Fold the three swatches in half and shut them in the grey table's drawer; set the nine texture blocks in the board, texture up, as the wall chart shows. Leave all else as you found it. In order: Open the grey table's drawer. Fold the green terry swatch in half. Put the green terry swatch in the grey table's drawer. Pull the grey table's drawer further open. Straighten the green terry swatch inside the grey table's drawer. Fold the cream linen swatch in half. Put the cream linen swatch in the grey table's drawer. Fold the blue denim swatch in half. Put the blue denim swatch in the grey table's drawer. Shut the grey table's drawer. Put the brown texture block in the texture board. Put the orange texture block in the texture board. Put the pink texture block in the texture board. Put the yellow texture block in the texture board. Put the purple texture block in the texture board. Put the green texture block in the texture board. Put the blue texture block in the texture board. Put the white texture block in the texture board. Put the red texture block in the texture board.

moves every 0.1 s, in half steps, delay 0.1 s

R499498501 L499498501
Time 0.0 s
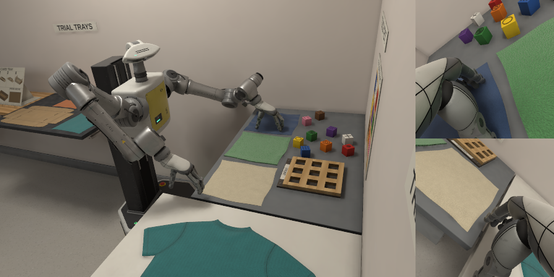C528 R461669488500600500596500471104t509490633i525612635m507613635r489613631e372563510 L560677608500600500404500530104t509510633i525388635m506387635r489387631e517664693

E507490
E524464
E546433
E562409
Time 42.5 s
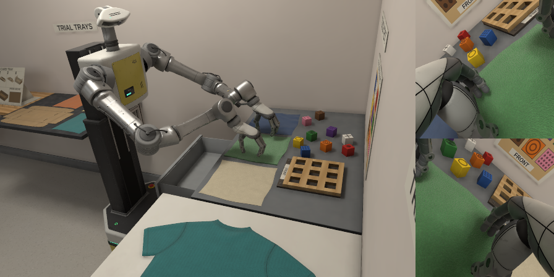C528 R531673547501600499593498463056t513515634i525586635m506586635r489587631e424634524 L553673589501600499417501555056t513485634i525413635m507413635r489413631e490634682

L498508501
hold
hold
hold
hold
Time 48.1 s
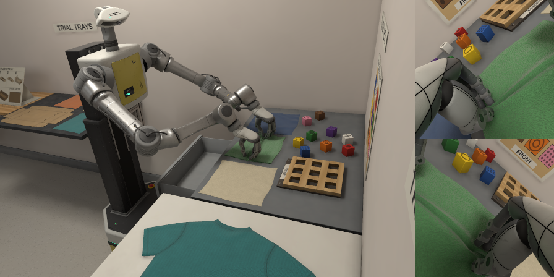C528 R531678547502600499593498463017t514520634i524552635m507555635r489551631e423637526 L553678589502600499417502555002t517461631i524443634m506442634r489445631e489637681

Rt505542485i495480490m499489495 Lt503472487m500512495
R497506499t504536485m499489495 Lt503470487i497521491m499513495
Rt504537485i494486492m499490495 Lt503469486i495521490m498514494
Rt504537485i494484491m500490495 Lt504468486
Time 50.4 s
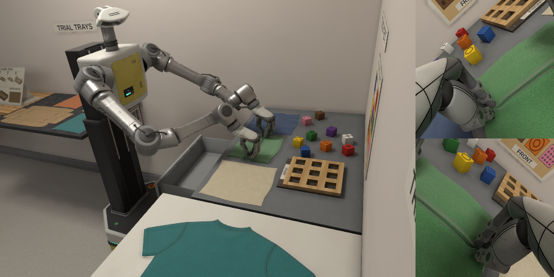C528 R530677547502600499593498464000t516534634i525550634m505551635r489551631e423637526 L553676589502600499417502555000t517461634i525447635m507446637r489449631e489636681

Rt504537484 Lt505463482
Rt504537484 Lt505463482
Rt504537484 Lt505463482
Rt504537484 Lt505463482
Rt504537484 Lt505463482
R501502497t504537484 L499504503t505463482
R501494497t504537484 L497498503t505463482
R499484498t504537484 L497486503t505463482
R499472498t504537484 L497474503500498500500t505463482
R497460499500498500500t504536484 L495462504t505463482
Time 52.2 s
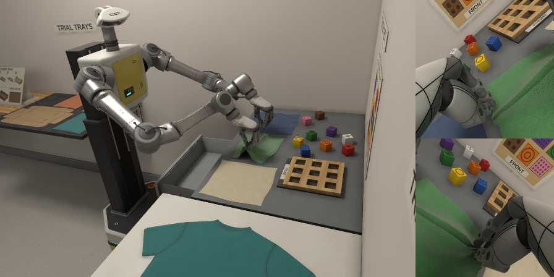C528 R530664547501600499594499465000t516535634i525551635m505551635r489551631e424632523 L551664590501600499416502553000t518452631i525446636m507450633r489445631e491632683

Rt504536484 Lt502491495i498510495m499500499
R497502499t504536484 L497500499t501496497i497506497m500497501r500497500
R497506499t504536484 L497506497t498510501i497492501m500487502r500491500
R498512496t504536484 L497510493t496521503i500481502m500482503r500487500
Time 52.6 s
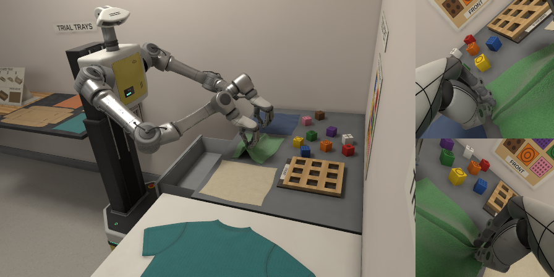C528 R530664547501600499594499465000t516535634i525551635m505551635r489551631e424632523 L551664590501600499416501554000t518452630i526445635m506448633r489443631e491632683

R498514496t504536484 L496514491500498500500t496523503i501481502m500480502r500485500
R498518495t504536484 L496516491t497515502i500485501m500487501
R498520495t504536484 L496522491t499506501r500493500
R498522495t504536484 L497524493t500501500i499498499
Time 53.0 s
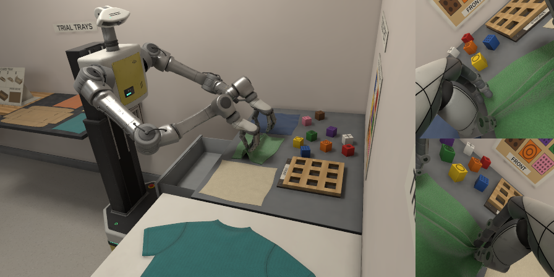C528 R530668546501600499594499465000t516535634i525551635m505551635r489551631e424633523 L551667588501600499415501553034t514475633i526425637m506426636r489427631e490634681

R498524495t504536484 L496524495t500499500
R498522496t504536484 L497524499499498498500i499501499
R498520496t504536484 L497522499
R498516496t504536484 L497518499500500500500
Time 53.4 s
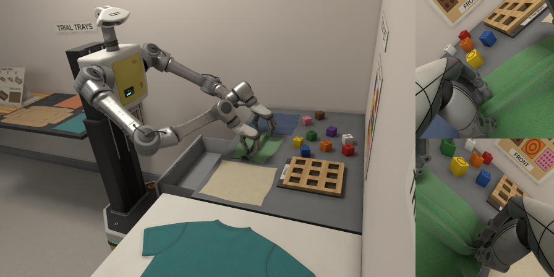C528 R530673545501600499594499465000t516535634i525551635m505551635r489551631e422635524 L550673587502600499415502552034t514475633i525424636m506425636r489424631e489636680

R498514496t504536484 L498514501t500499501i500501500m501500499
R499510498t504536484 L498512501
R497508499t504536484 L498508501
R496506500t504536484
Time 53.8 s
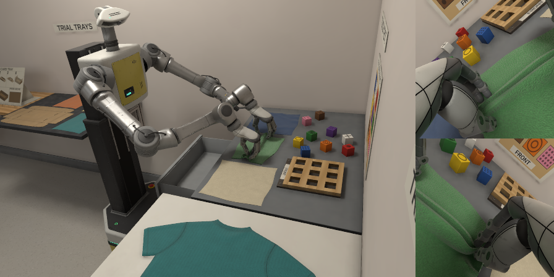C528 R530676544501600499594498465000t516535634i525551635m505551635r489551631e422636524 L550676587501600499415501552033t515474634i525425636m507425635r489424631e488638680

Rt504536484m500489494
Rt504536484 L498498501
Rt504536484
Rt504536484
R498504501t504536484 L498502501
R498506501t504536484 L498504501
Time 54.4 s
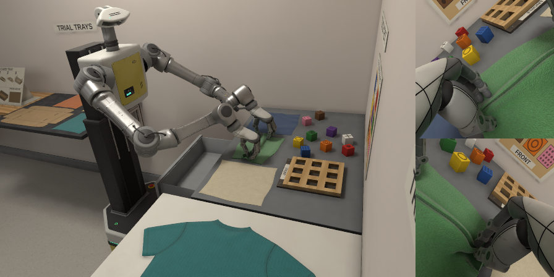C528 R530676544502600499594498465000t516535634i525551635m506551635r489551631e422637524 L550677587501600499415502552033t515474634i525425636m507425635r489424631e488638680

R496506502t504536484 L498504501
Rt504536484
Rt504536484 L498502501
Rt504536484 L498504501
Rt504536484
Rt504536484
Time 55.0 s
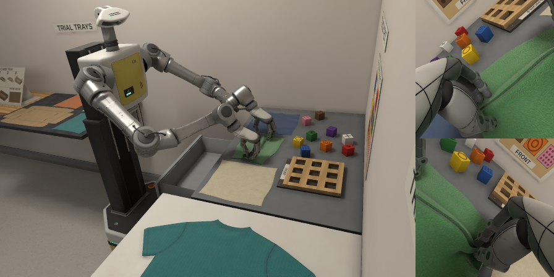C528 R530676544502600499594498465000t516535634i525551635m506551635r489551631e422637525 L550677587501600499415502552032t515474634i525425636m507425635r489424631e487638680

Rt504536484 Lm499501501
Rt504536484 L498504501i499499500
Rt504536484
Rt504536484 L498504501t500500499
Rt504536484
Rt503529488i496487494m500495496r500505501 Lt500503499i500496500m500496500r500496500
Rt500507497i500509501m501513500r499520502 Lt499507500i501491500m500491500r500493500
R497504499500500500500t497485500i502526502m500533502r500531502 L498504501t498512500i501486500m500486500r500491500
Rt496478501i502529501m500528502r500529500 Lt497517500i501483499m500482500r500490500
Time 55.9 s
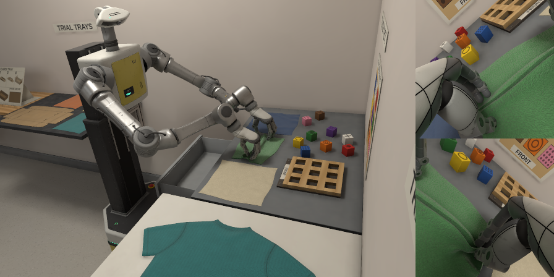C528 R530676544502600499594498465002t516536633i523555636m507554635r489559632e422637525 L550678587502600499415502553037t514475633i524422635m506423635r489421631e487638680

Rt496475501i500521499m499515499r500516498 L498504501t497520499i500482498m500480499r500489500
Rt498489500i499514498m500510498 L498504501t497522499i500482498m500480499r500489500
Rt500498500m500509499 Lt497522498i499483498m500481498r500490500
Ri500503500m500505500r500501500 Lt497518498i500498501m500486499
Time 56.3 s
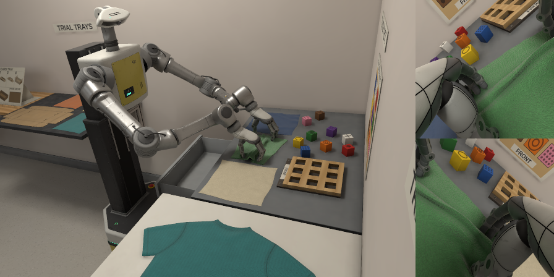C528 R530677544502600499594498465054t512513634i525584635m506583635r488587631e421637525 L550678587502600499415502552075t512492633i525400634m506402634r488407631e487639679

L497504503i500506502
Rt500501500m500499500 L497504503t500492502i500513503m500505502r500502500
R498500501 Lt501477502i500515501m500511502r500504500
R498504501 L498506501t502463500i499520500m500515501r500504500
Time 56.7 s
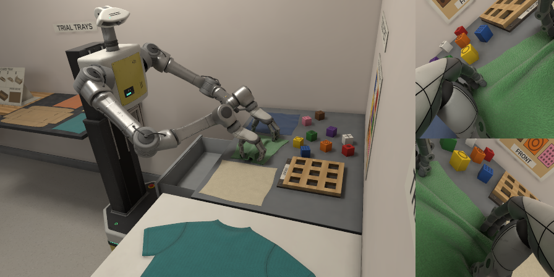C528 R530677544502600499594498465057t513514634i525587635m506588635r488587631e421637525 L550678587502600499415502552093t510505633i525400635m506392634r488402631e487639680

R498506501 L498508501t503457496i499522499m500515500
R500506500 Lt502467496m500512500r500503500
R500506500m500499500 Lt501480497i500511499m500512500r500506500
L498506501t499496499i500509499m500512500r500509500
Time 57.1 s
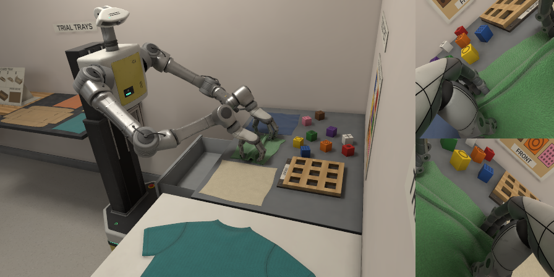C528 R530678544502600499594498465057t513514634i525587635m506587635r488587631e421637525 L550678587501600499415502552041t515470632i524419635m506406635r489406631e487638679

R498506501t500501500 Lt498504501i500506499m500511500r500510500
Rm500500501 L495508502t498506502i500504500r500511500
R498504501t500502500 Lt498507502r500511500
Lt498506501r500508500
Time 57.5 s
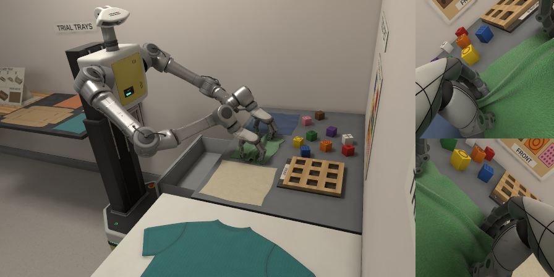C528 R530678544501600499594498465057t513514634i525586635m506587635r488587631e422637525 L551678587502600499415503552033t516468632i524425635m506414635r489420632e487639679

Lt499506501m500506500r500505500
Lt499506501i501501500
Rt500503500 Lt499506501
Ri501501500
hold
Lt499505501
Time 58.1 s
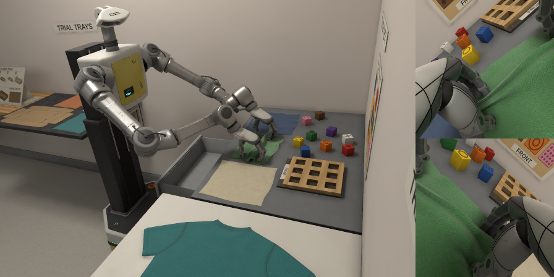C528 R530678544501600499594498465057t513514634i525586635m506587635r488587631e422637525 L551678587502600499415503552035t515471633i525425635m507415636r489427631e487639679

Ri500501500
Rt501504500 Li500500501
Lt499505501
hold
Lr500501500
Lt499504501
Lr500501500
Li500501500
Rt501504501 Lm500505500r500501500
Rm501500500
Rm501499500r500499500 Lt499503500i500502499
R498500501t501505500i500496500m500495500r500496500 L497506503t500493499i500507498m500508499
R499494503t501508499i500492500m500492500r500492500 L497498503t501480494i499514496m500512497
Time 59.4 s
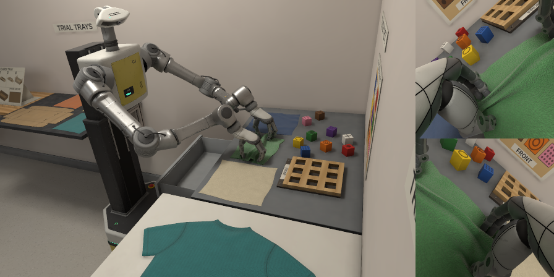C528 R530678544501600499594498465056t513515635i525587635m507587635r488587631e422637525 L551678587502600499415503552035t515472633i525425636m507417636r489428631e487639679

R499484503t502511499i500489500m500489500r500490500 L497490503t503467488i498520494m500515496
R497472503t502512500i500489500m500489500r500490500 L497478503t503471488i498517494m499513496r500502500
R494466505t502510500i500490500m500494500r500493500 L495468502501500502500t501481491i499514495m500508498r500504500
R491466509t500503500i500495500m500495500r500495500 L491466504t501482492i499515495r500505500
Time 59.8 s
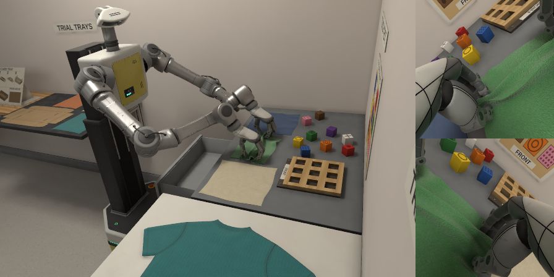C528 R530675544501600499594499465034t514525634i525575635m507575636r488576631e422637524 L551676587501600499415502552005t518455629i524435633m506431632r489429631e488638680

R483476512t500503500i500497500m500496500r500496500 L485474505t500484494i498515496m500504500r500504500
R473486517t500507498i499495499m500497499r500495500 L477484506t500488496i498513497r500504500
R465496520t500499500i500499500m500499500 L469492510t499492498i498511497m500503500r500504500
R464498523t500500501m500499500r501500500 L464496512t499496500i499509498r500504500
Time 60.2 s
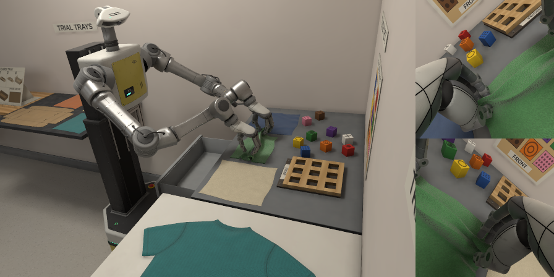C528 R527670547502600499594498465021t516532634i525569635m507570635r488570631e421637523 L548671588501600499415501552004t518455630i525436635m506433633r489434632e488637681

R464498523t500507498i500496499m500497499r500498500 L463498510t499500501i499507499m500501501
R464500523t500501500i500501500m499500500 L463498510t499502501i500505499r500502500
R468504521m500501500r500501500 L467504510t499502501r500502500
R472506520e488510497 L473510508t499502501
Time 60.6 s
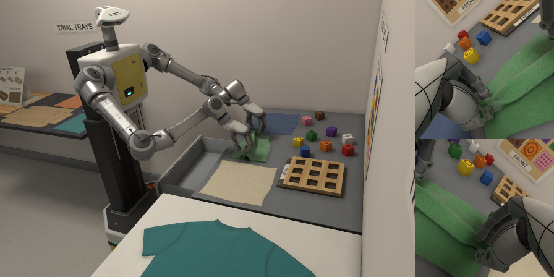C528 R519670552502600499594498465017t516535633i525567635m506568635r489567631e416641523 L540671591501600499415501552008t517459633i525437635m506433635r489439632e486641686

R478514514i500501500 L483516506i500502499
R488522508 L490522502t500501500i500501500r500501500
R495524504 L494524501501500502500
R498522501 L496522502t500501500
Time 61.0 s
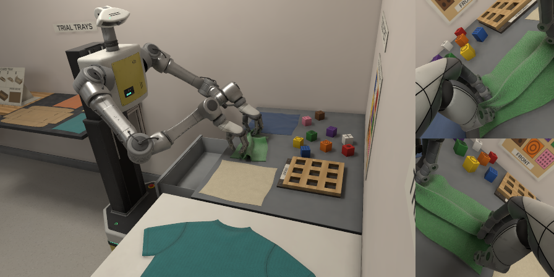C528 R516673554502600499594498465021t516532634i525569635m507569635r489569631e414643522 L537674592501600499415501552010t517462634i525438635m506434635r489440632e484643687

R497518499 L498516501m500499500
R498514501 L498514501
R498508501 Lm500499501
R500504500
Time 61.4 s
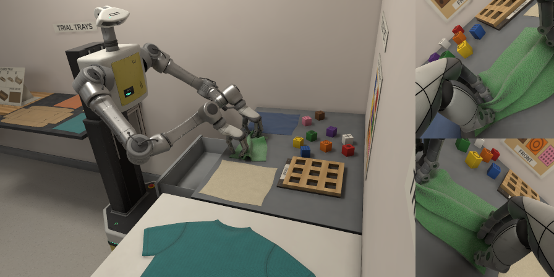C528 R515677555502600499594498465020t516532634i525569635m507568635r489568631e413644523 L537676592501600499415501552010t516463634i525440635m506434634r489441632e483644687

Rm500501501
hold
Li500498501
R498500501 L497510503
R496500502 L494510505t500500501
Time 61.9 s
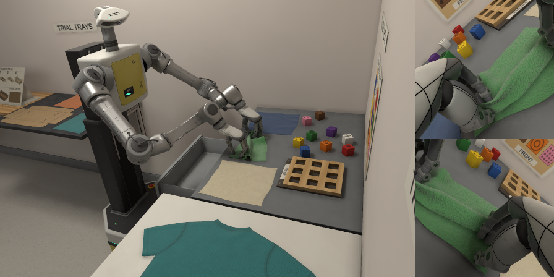C528 R515677555502600499594498465021t515532634i525569635m507569635r489569631e413644523 L537676592501600499415501552010t516463634i525440635m506435634r489441631e483644687

R495500502 L488510508e499500507
R492500506 L484510509i500499500
R488500508m499500500 L482510513t500499499i500501500m500501500r500501500
R486500508i500499501 L476510515
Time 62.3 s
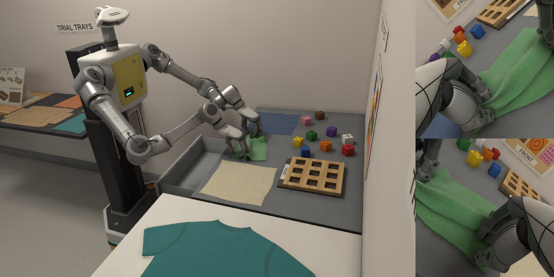C528 R514677555502600499594498465021t516533634i525570635m507570636r489569631e413645523 L535676592501600499415502552014t516464635i525436636m506431636r489440632e483644688

R486500508 L474510516
R487500510t500499501i500499500m500498500 L474510514
R487500510 L474510514
R487500510m501498499 L474510516
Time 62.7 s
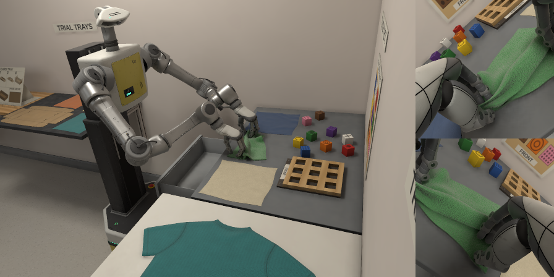C528 R512677557502600499594498465020t516533634i525569636m506570636r489569631e411646523 L531676595502600499415502552015t516463634i526433637m506430636r489441632e482645691

R486500508m501498499 L476510515
R488500508t500497500 L478510514
R490500507m500498499 L479510512
R492500506 L483510510
